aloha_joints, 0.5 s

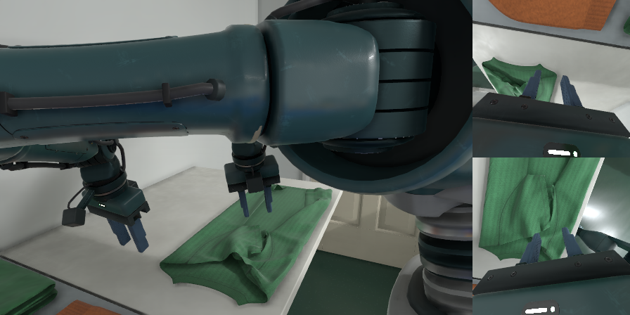R joints 107 9 -124 113 -85 74 -36, 347 -75 936, 5 -30 -95, -74 -66 17, 42. L joints 88 50 -106 101 -84 58 -36, 465 175 926, 4 -30 -95, 99 12 1, 40. Torso joints 447. Base. Camera -26 483 1226, 59 -77 -24, -79 -61 -1
[1.539, 0.869, -1.844, 1.765, -1.470, 1.019, -0.620, 0.36, 1.868, 0.156, -2.156, 1.970, -1.490, 1.285, -0.620, 0.38, 0.447, 0.000, 0.000, 0.000]

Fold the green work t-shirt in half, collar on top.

[1.410, 0.788, -1.796, 1.662, -1.425, 0.844, -0.655, 0.40, 1.777, -0.186, -2.152, 1.829, -1.426, 1.387, -0.116, 0.41, 0.446, 0.000, 0.000, 0.000]
